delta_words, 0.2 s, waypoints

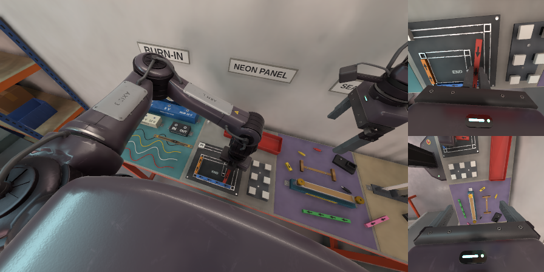R 358 302 210, 0 100 0, 35 0 94, 110. L 118 587 212, -1 100 0, 88 1 -47, 11. Base. Camera 1473, 0 84 54, 100 0 0

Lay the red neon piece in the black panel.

R right 0 tipaway 0 L right 30 down 6 near 2 ccw 8 close 3 B500500500
